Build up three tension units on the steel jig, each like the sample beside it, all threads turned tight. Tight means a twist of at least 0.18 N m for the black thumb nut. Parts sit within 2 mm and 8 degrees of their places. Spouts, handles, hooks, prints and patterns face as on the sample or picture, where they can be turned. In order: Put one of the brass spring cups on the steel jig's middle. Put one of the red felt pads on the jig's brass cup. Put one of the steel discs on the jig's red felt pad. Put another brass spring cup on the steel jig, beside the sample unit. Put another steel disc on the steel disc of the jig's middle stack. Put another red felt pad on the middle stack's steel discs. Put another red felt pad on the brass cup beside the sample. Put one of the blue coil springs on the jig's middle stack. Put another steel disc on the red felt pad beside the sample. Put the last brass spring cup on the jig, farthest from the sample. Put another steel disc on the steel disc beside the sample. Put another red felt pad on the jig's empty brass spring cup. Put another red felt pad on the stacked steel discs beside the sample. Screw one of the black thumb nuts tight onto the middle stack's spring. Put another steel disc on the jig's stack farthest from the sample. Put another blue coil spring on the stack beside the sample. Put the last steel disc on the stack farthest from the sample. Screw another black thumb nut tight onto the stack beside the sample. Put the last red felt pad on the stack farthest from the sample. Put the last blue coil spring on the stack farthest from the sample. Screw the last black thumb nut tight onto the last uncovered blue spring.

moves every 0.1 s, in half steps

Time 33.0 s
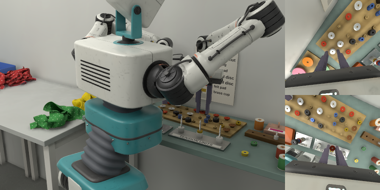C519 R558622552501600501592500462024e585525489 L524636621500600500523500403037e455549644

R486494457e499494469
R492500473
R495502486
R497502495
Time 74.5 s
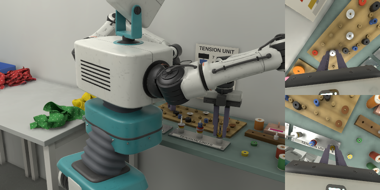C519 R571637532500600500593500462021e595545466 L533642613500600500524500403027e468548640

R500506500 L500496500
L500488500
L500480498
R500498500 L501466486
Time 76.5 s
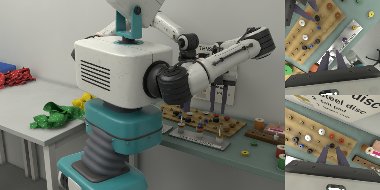C519 R580634584499600499592500462033e589547512 L541622557500600500524500403027e496532613

R510516554 L501502488
R509510533
R506506518 L500500498
R504504509
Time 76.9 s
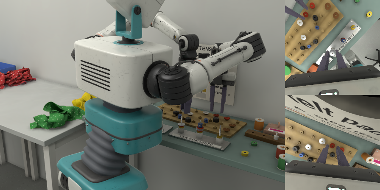C519 R581636592500600500592500462033e586551519 L541622556500600500524500403027e497532612

hold
hold
hold
hold
R500506500 L490508498
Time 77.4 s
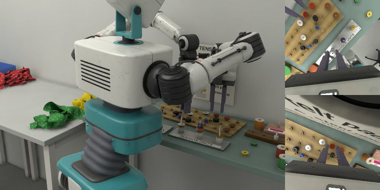C519 R581636592500600500592500462033e586551519 L541622556500600500524500403027e497532612

R498516500 L481514495
R498522500 L482516496
R500522500 L490514500
R500516500 L496516499
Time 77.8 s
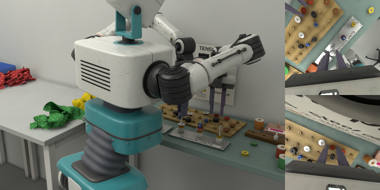C519 R581640592500600500592500462033e586553520 L538625555500600500524500403027e497532613

R500510500500502500485 L500516500
L500522500500502500500
L500530500
L500536500
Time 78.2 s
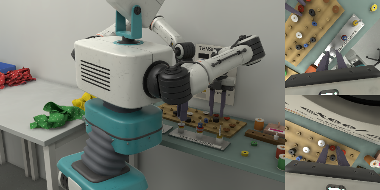C519 R581642592500600500592500461033e586554520 L538630555500600500523500403027e499535613

L500534500500500500510
L500520500500500500506
L500508500
R500500500500500500493
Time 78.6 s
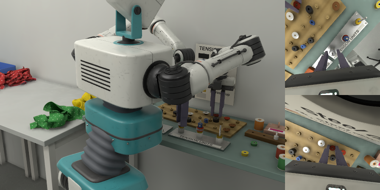C519 R581642592500600500592500461024e586554520 L538635555500600500523500403033e500537612

R500500500500500500504
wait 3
R500496500
R500486500 L500498500
R499476496 L500494500
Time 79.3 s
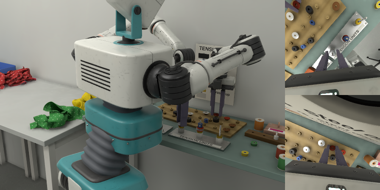C519 R581640592500600500592500461024e586553520 L538635555500600500523500403033e500537612

R497462477 L500482500
R494450457e513458456 L500470502e488480499
R490452438e516454440 L499458506
R486460423e519462429 L498452516500498500500
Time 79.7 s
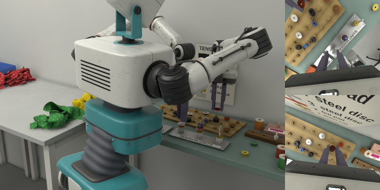C519 R580631584501600501592500461024e589545511 L538629555500600500523500403033e498534613

R485468416e519468422 L497468549500494500500
R486472412e517476420 L495488581500490500500
R486478412e513480419 L493502599500488500500
R487482410e509484418 L492510603500486500500
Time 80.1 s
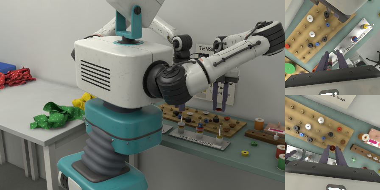C519 R577624565501600501592500461024e592539493 L537625571500600500529499404033e487533623

R487484408e506490417 L491514605502486500500
R487488410e504496417 L493516605502486500500
R487492417e502504422 L493518605502486500500
R487496425e498504430 L493520607502486500500
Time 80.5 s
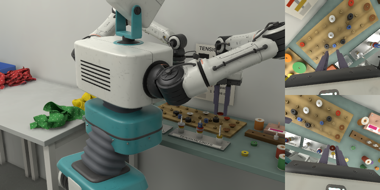C519 R574622546500600501592500461024e593538474 L535628594500600500540500408033e475537633

R491500442 L493520605500486500500
R495502460 L493520605500486500500
R498502475 L494522603502486500500
R497500485 L494522595502486500500
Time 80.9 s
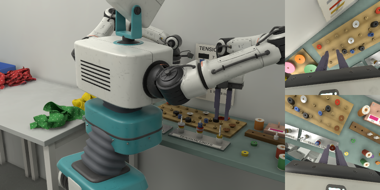C519 R573622536500600500592500461024e593540465 L533633617500600499549499413033e465544640

R498500493 L494518577502490500500e479514511
R500500498 L497514557502492500500e488506505
L497508536
L499504520
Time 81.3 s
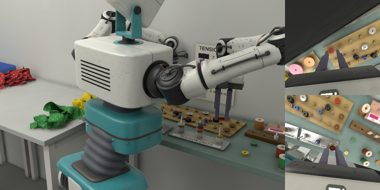C519 R572622535500600500592500461024e593540464 L532636630500600500555500416033e461546642

L500502508500498498500
hold
hold
hold
hold
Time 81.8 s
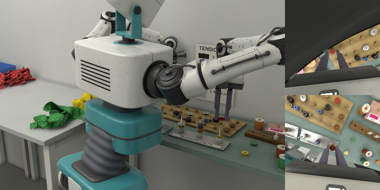C519 R572622535500600500592500461024e593540464 L532636631500600500555500417033e461547642

hold
R496508493 L500508500
R494516484 L498516500
R495518486 L498522500
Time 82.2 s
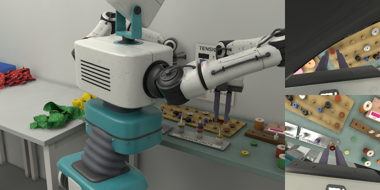C519 R572624533500600500592500461024e593541463 L532638631501600500555500417033e461547642

R498516493 L500524500
R499514498 L500518500500500502500
R499516498 L500510500500500502485
R500520498
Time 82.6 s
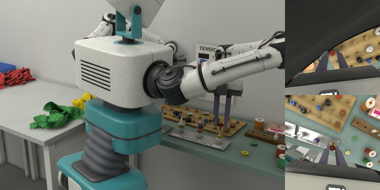C519 R571627532500600500592500461024e593542463 L532642631499600500555500417033e462549642

R500524500
R500532500
R500536500e504506509
R500532502
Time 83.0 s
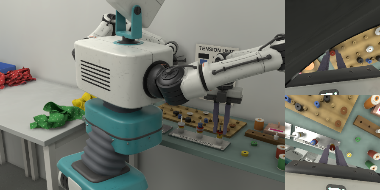C519 R571634532500600500592500461024e595545464 L532642631500600500555500417024e462549642

R500522502500498500511 L500500500500500500493
R500514500 L500498500
L500496500
L500488500
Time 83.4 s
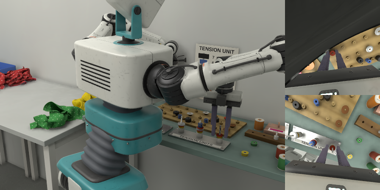C519 R571637532500600500592500462035e595546466 L532641631500600500555500417024e462549642

L499480498
L494468484500502500500
R500496500 L488460464500506500500
R500484500 L483458440500508500500e492468490
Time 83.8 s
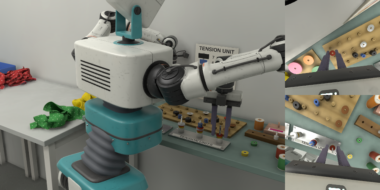C519 R571636532500600500592500462035e595545465 L530634626500600500553500415024e460546642

R500470500 L484462422500510500500e501464486
R500456500 L489468409500512500500
R503448505500504500500 L494472404500514502500
R513460522500516500500 L499476403500512502500
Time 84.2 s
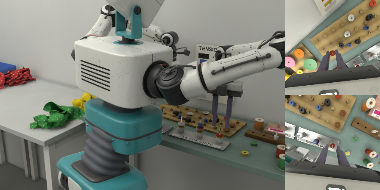C519 R572626534500600500591500459035e594543463 L528627606500600501545501411024e463539638

R523482542500530500500 L503480402498512500500
R525500566500552500500e501480564 L509484403498512500500e549476468
R524510582500570500500e499480582 L511486402498512501500e556474462
R522518588500578500500e497488590 L516488401498514500500e562480457
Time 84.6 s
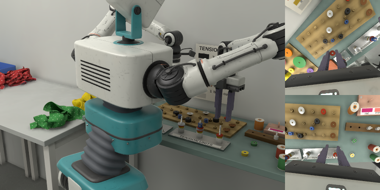C519 R577627549500600499566500425035e593539476 L530623584499600501536501407024e474533631

R519522591502582500500e495496591 L521490402498514500500e563486453
R515524592502582500500e489500590 L524492407498512500500e564490449
R509526591502580500500 L527494414498510500500e560494448
R503526583502574499500 L527498428498510500500
